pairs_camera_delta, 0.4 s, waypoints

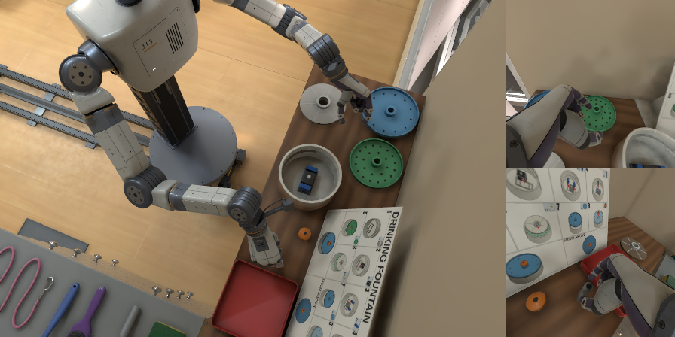R 73 237 1071, 32 28 91, 16 93 -34, 21, tips 15 22 124, 15 71 125, 7 44 74, -10 40 66, -22 39 59. L 296 -142 1109, 1 88 47, -100 -1 4, 32, tips 14 -14 124, 15 -79 125, 6 -43 74, -10 -40 66, -21 -39 59. Base. Camera 1177, -4 -34 -94

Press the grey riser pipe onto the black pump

R: position x=+1 y=+4 z=+11 grip=+1 thumb thumb_x=+0 thumb_y=-1 thumb_z=+0 index index_x=+0 index_y=+0 index_z=+0 ring ring_x=+0 ring_y=+0 ring_z=+0 little little_x=+0 little_y=+0 little_z=+0 | L: position x=+0 y=+0 z=+0 grip=+1 thumb thumb_x=+0 thumb_y=+0 thumb_z=+0 index index_x=+0 index_y=+0 index_z=+0 middle middle_x=+0 middle_y=+0 middle_z=-1 ring ring_x=+0 ring_y=-1 ring_z=-1 little little_x=+0 little_y=+0 little_z=-1 | base forward=+0 left=+0 turn_left=+0.0
